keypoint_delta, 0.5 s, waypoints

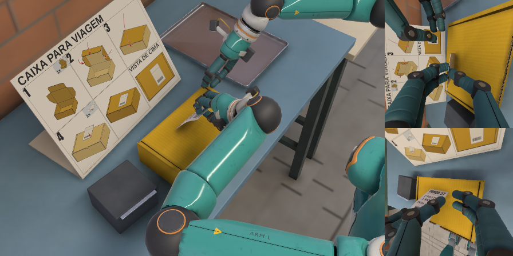R 44 848 822, -52 83 -20, 43 46 78, 12, tips 0 -15 146, 12 14 147, -12 14 147. L 33 848 725, -43 66 61, 52 74 -43, 0, tips 0 6 144, 12 -6 146, -12 -7 146. Base. Camera 1013, 0 78 62, 100 0 0

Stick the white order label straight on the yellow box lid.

R478514474498498497502502503t500499499i500500500m500500500 L507531493498498502498498502t500492496i500510495m500508496 B500500500
